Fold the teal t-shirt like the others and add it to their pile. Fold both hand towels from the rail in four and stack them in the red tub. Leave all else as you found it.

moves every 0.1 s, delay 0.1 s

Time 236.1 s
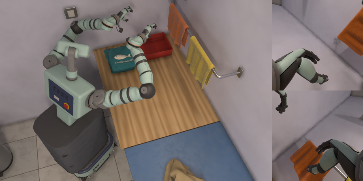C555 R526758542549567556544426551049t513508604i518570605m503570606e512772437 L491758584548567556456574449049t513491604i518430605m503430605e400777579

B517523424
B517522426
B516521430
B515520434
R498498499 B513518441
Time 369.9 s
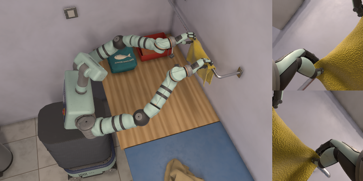C555 R597749466583550525547413514007t513532603i518551605m503552605e504782403 L583750515583550525452587486009t513469603i517448605m503447604e473771535

R498500500 L498499500m500503500
R498499500 L498498500i500507498m501504499
R497499500 L497498500t501492497
R497499499 L497498500
R497499499 L497498499i499506498
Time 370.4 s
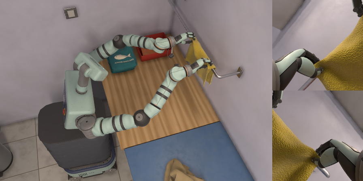C555 R596749466583550525548413514006t514532603i518550605m503551605e504781402 L582749515583550525452587486006t513468603i518450604m504449604e472770536

R496498500 L497498499
R496498499 L497498499
R496498499 L496498499t501493498
R497498499 L496498499
R497498499 L496497500
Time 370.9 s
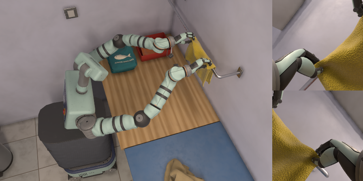C555 R595749465583550525548413514005t514533603i518550605m503550604e504781401 L581749515583550525452587486005t513467602i517450604m504449604e471770536

R496498499 L496497500m500503499
R496498499 L496498499i500506498
R496497499 L496498499t501493497
L496498500
R496498500 L496498500
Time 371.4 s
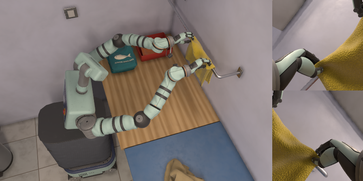C555 R595748465583550525548413514005t514533603i518550605m503550604e504781400 L580748514583550525452587486005t513467603i517450604m504449604e471770537

R496498500 L497498499
hold
hold
L498499500
hold
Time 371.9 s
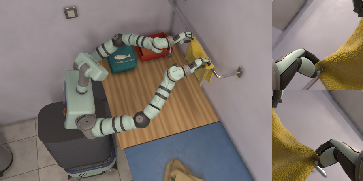C555 R594748465583550525548413514005t514533603i518550605m503550604e504781400 L580748514583550525452587486005t513467602i518451604m504449604e471769537

hold
hold
hold
R496492499t501512495i499490496m500496498 L496493499t501488496i500509498m500504499
R493487498500500501500t501513494 L494487499500500501500i500509497
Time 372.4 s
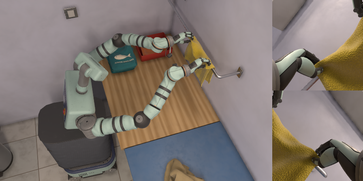C555 R594748465583550525548413514005t514533603i518550605m503550604e504781400 L580748514583550525452587486005t513467602i518451604m504449604e471769537

R492485498m501495498 L492484498t501487495
R492484498t501513495 L491484498t501486494i499510496m500505498
R492484498500500501500 L492485498499500501500
R493485498m500496499 L493485499
R493485498499500501500 L492485498
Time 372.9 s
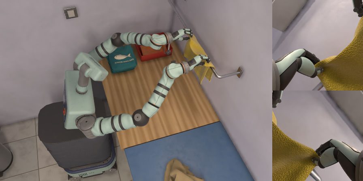C555 R591740464582551525549414514004t514533603i518549604m504549604e502777401 L577741513582551524451586485004t513467603i518451604m504450605e469766535

R492485498i499490496 L492485498500500501500
R491484498t501514494i499489496m500495498 L492484498e498492491
R491484497500501501500 L491484498
R491483497 L491484498500500500500
R491484498 L491484499
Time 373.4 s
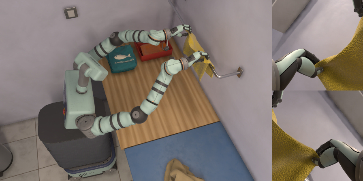C555 R588732463581553524551415515004t513533603i517549605m504549604e500772403 L573733512582553524449585485004t513467603i518451604m504450605e467762533

R491484498 L491484498500500501500
R490484499 L491484498
R490483498 L490483498
R489483498500500501500 L489483499
R489484499 L489484499
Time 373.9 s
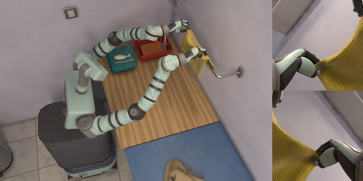C555 R583724462581553524551415515004t513533603i517549605m504549604e497767405 L569724511581554524448584485004t513467603i518451604m504450605e465758530

R489484499 L489484498499500500500
R490485498 L489485498
R490486498 L489486499
R489487499 L489487499
R488487499 L488487499
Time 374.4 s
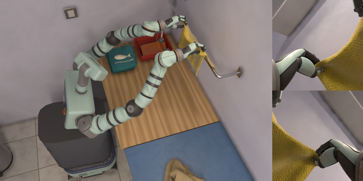C555 R579716461581554524552416515004t513533603i517549605m504549604e494762407 L564716511581554524448584485004t513467603i518451604m504450605e463755527

R488487499 L488487500
R487487499e494490503 L488487500
R487487500 L487488500
R487488500 L487488500
R488490501 L488489500500500501500
